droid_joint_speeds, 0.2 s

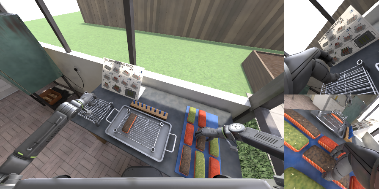R joints 17 79 -63 86 140 -41 -102, 327 -396 30, -6 9 -99, 42 91 5, 45, tips 13 9 105, 20 67 105, 5 66 105, -9 34 55, -18 33 49. L joints -1 53 -10 111 27 -38 25, 529 331 175, 39 -1 -92, -91 14 -39, 27, tips 13 -20 104, 20 -59 105, 6 -59 105, -8 -33 56, -18 -33 50. Torso joints 872. Base. Head 0 49. Camera 131 -1 699, 66 0 -75, 0 -100 0

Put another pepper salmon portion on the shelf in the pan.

[0.02, 0.14, 0.01, 0.20, -0.02, 0.04, 0.11, 0.65, 0.004, 0.034, -0.004, 0.001, -0.016, -0.001, 0.000, -0.019, -0.003, 0.000, 0.000, -0.005, 0.001, 0.000, -0.005, -0.01, 0.00, 0.00, 0.00, 0.00, 0.01, 0.00, 0.67, 0.000, 0.000, 0.000, 0.000, 0.000, 0.000, 0.000, 0.000, 0.000, 0.000, 0.000, 0.000, 0.000, 0.000, 0.000, 0.000, 0.000, 0.000, 0.00, 0.00, 0.00]
